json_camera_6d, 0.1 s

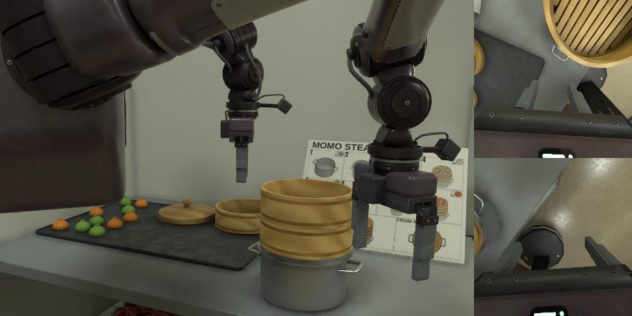R 208 133 599, -2 99 15, 38 14 -91, 110. L 11 34 913, -1 99 15, -6 15 -99, 51. Base. Camera 400, 1 -99 -15
{"right": {"position": [0.208, 0.133, 0.599], "rotation": [0.926, -0.043, 0.375, 0.377, 0.144, -0.915], "gripper": 0.110}, "left": {"position": [0.011, 0.034, 0.913], "rotation": [0.998, 0.019, -0.058, -0.060, 0.146, -0.987], "gripper": 0.051}, "base": [0.000, 0.000, 0.000]}

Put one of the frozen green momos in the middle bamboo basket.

{"right": {"position": [0.208, 0.132, 0.600], "rotation": [0.926, -0.044, 0.375, 0.377, 0.143, -0.915], "gripper": 0.110}, "left": {"position": [-0.016, 0.059, 0.950], "rotation": [0.998, 0.021, -0.064, -0.067, 0.146, -0.987], "gripper": 0.051}, "base": [0.000, 0.000, 0.000]}
